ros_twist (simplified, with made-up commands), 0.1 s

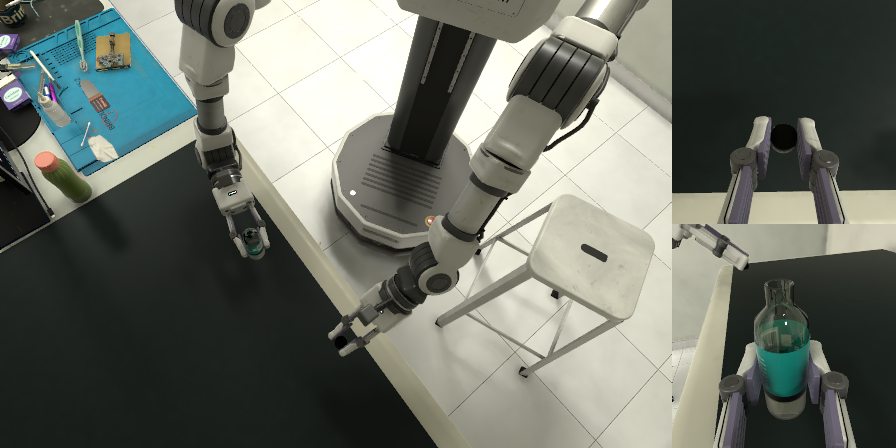R 672 -226 74, 68 71 -17, 72 -69 0, 33. L 784 9 99, 63 -44 -64, -57 -82 0, 22. Camera 915 13 904, -38 -11 -92, -37 93 4

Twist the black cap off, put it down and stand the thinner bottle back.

right_twist: {linear: {x: -0.041, y: -0.229, z: 0.000}, angular: {x: 0.02, y: 0.02, z: -0.18}}
right_gripper: {position: 0.024}
left_twist: {linear: {x: 0.020, y: -0.021, z: -0.085}, angular: {x: 0.00, y: 0.00, z: 0.00}}
left_gripper: {position: 0.000}
